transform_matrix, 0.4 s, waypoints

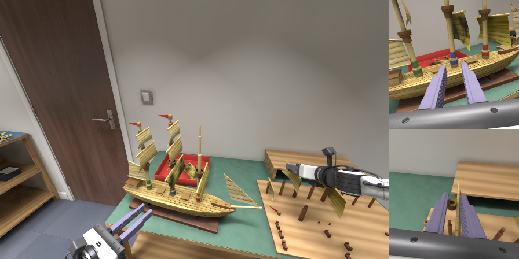R 638 -540 192, 86 -15 -48, -24 -96 -14, 23. L 546 106 146, 75 -66 -9, -66 -75 0, 30. Base. Camera 161 -14 623, 91 -14 -40, -15 -99 0
right matrix: 0.441 -0.241 0.864 0.638 -0.238 -0.960 -0.147 -0.540 0.865 -0.141 -0.481 0.192; gripper: 0.023
left matrix: 0.065 -0.661 0.748 0.546 -0.061 -0.751 -0.658 0.106 0.996 -0.003 -0.089 0.146; gripper: 0.030
base: 0.000 0.000 0.000

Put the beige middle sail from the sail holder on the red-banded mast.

right matrix: 0.438 -0.258 0.861 0.633 -0.238 -0.957 -0.166 -0.500 0.867 -0.133 -0.480 0.273; gripper: 0.000
